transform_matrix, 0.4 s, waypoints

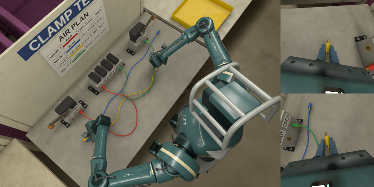R 473 -293 80, 23 -59 -77, -93 -36 0, 14. L 494 386 53, 27 59 -76, 91 -41 0, 14. Base. Camera 145 322 1213, 22 -27 -94, -79 -62 -1
right matrix: 0.280 -0.933 0.227 0.473 -0.721 -0.361 -0.592 -0.293 0.634 0.002 -0.774 0.080; gripper: 0.014
left matrix: 0.315 0.911 0.266 0.494 0.696 -0.412 0.587 0.386 0.645 0.001 -0.764 0.053; gripper: 0.014
base: 0.000 0.000 0.000

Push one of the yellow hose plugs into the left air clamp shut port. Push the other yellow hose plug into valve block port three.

right matrix: 0.567 -0.691 0.449 0.506 -0.539 -0.723 -0.432 -0.180 0.623 0.003 -0.782 0.088; gripper: 0.000
left matrix: 0.569 0.668 0.479 0.521 0.510 -0.744 0.432 0.375 0.646 -0.001 -0.764 0.085; gripper: 0.000
